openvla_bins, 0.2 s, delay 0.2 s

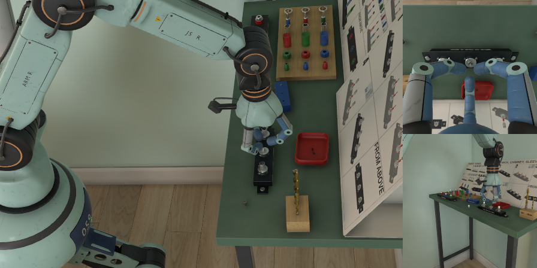R 134 21 1247, 16 69 70, 59 -64 49, 16, tips 0 -16 133, 14 8 133, -14 8 133. Camera 958, -15 -70 -70

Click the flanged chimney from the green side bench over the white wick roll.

118 145 109 128 128 128 29 128 128 128 128 128 128 128 128 128
